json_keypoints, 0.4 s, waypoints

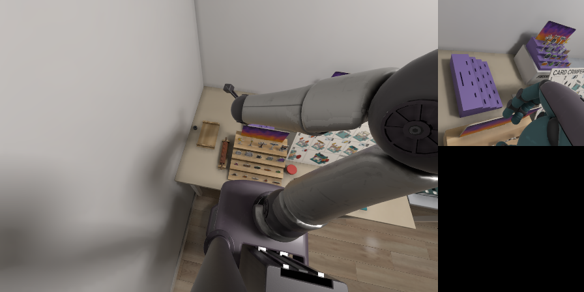R 406 108 314, 10 10 -99, 74 -67 0, 31, tips 15 24 125, 24 70 125, 6 70 125, -10 41 65, -21 39 60. Base. Camera 1 166 880, 42 8 -90, 19 -98 0
{"arm": {"points": [394.4, 95.9, 433.0, 386.9, 125.5, 314.2, 424.8, 91.4, 314.2], "thumb": [14.6, 23.7, 124.6], "index": [23.5, 69.8, 125.2], "middle": [6.2, 69.6, 125.0], "ring": [-9.6, 40.7, 65.5], "little": [-21.5, 38.8, 59.6]}, "base": [0.0, 0.0, 0.000]}

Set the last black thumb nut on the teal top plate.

{"arm": {"points": [440.0, 217.2, 342.2, 420.2, 244.1, 224.1, 470.2, 233.5, 224.4], "thumb": [14.8, 23.8, 124.6], "index": [23.5, 69.7, 125.2], "middle": [6.2, 69.5, 125.1], "ring": [-9.6, 40.6, 64.8], "little": [-21.3, 38.8, 59.6]}, "base": [-0.1, 0.1, 0.000]}
